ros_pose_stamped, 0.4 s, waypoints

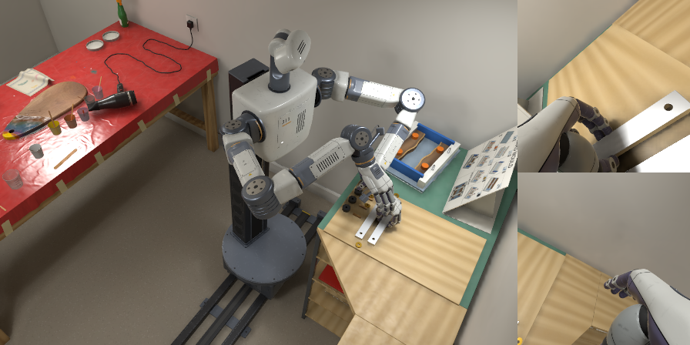R 551 -73 1222, 0 0 -100, 100 0 0, 96, tips 15 -12 123, 21 106 124, 4 106 125, -13 107 122, -28 104 102. L 525 145 868, 0 0 -100, -98 -21 0, 25, tips 15 -25 124, 24 -65 126, 7 -66 126, -10 -40 63, -21 -39 57. Base. Camera 934 -936 2296, -49 46 -74, 68 73 1
right_pose: {position: {x: 0.5512, y: -0.0733, z: 1.2216}, orientation: {x: -0.707, y: -0.707, z: 0.000, w: 0.000}}
right_gripper: {position: 0.0960}
right_thumb: {thumb_x: 0.0149, thumb_y: -0.0120, thumb_z: 0.1231}
right_index: {index_x: 0.0211, index_y: 0.1057, index_z: 0.1242}
right_middle: {middle_x: 0.0039, middle_y: 0.1063, middle_z: 0.1253}
right_ring: {ring_x: -0.0125, ring_y: 0.1067, ring_z: 0.1216}
right_little: {little_x: -0.0281, little_y: 0.1044, little_z: 0.1022}
left_pose: {position: {x: 0.5249, y: 0.1445, z: 0.8675}, orientation: {x: 0.777, y: -0.629, z: 0.000, w: 0.002}}
left_gripper: {position: 0.0250}
left_thumb: {thumb_x: 0.0150, thumb_y: -0.0254, thumb_z: 0.1244}
left_index: {index_x: 0.0237, index_y: -0.0652, index_z: 0.1255}
left_middle: {middle_x: 0.0067, middle_y: -0.0656, middle_z: 0.1255}
left_ring: {ring_x: -0.0096, ring_y: -0.0404, ring_z: 0.0631}
left_little: {little_x: -0.0212, little_y: -0.0392, little_z: 0.0566}
base: {forward: 0.0000, left: 0.0000, turn_left: 0.000}

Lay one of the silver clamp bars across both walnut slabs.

right_pose: {position: {x: 0.5511, y: -0.0732, z: 1.2220}, orientation: {x: -0.707, y: -0.707, z: 0.000, w: 0.000}}
left_pose: {position: {x: 0.5057, y: 0.2042, z: 0.9193}, orientation: {x: 0.849, y: -0.529, z: 0.000, w: 0.002}}
left_gripper: {position: 0.0103}
left_thumb: {thumb_x: 0.0168, thumb_y: -0.0444, thumb_z: 0.1193}
left_index: {index_x: 0.0225, index_y: -0.0540, index_z: 0.1225}
left_middle: {middle_x: 0.0057, middle_y: -0.0556, middle_z: 0.1215}
left_ring: {ring_x: -0.0095, ring_y: -0.0404, ring_z: 0.0592}
left_little: {little_x: -0.0208, little_y: -0.0395, little_z: 0.0538}
base: {forward: 0.0001, left: 0.0000, turn_left: 0.000}
